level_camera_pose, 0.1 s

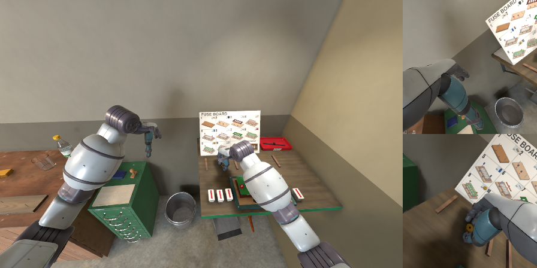R 136 661 550, 0 100 -1, -25 1 97, 31, tips 21 33 153, 34 84 155, 9 84 154. L -251 473 530, 0 100 0, -8 0 -100, 119, tips 21 13 152, 30 -130 154, 6 -130 154. Base. Camera 683, 0 61 80, 100 0 0
R534665387500600499475501597031t500500500i500500500m500500500 L437618383500600500492500400119t500500500i500500500m500500500 B500500500

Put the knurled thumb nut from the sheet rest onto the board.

R534665387500600499475501597029t500502500i500498500m500499500
